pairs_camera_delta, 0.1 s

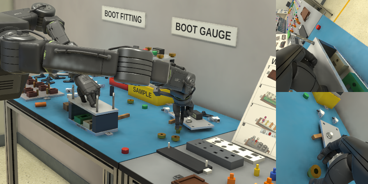R 138 107 1567, -3 96 27, 22 -25 94, 37, tips 13 14 104, 20 64 105, 5 65 105, -8 34 55, -17 33 50. L -167 56 1583, 14 90 41, -61 -25 75, 16, tips 12 -19 104, 13 -58 104, 5 -38 52, -8 -36 47, -18 -35 42. Base. Camera 549, 4 -96 -27

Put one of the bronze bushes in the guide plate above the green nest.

R: position x=+0 y=+9 z=+2 rotation rx=+0.1 ry=-0.2 rz=+0.1 grip=-8 thumb thumb_x=+0 thumb_y=+4 thumb_z=+0 index index_x=+0 index_y=-5 index_z=+0 middle middle_x=+0 middle_y=-3 middle_z=+0 ring ring_x=-1 ring_y=+0 ring_z=+0 little little_x=+0 little_y=+0 little_z=+0 | L: position x=+0 y=+5 z=+1 rotation rx=+0.0 ry=+0.1 rz=-0.1 grip=-15 thumb thumb_x=+1 thumb_y=-9 thumb_z=-2 index index_x=+1 index_y=+8 index_z=-2 middle middle_x=+0 middle_y=+0 middle_z=+0 ring ring_x=+0 ring_y=+1 ring_z=+0 little little_x=+0 little_y=+0 little_z=+0 | base forward=+0 left=+0 turn_left=+0.0
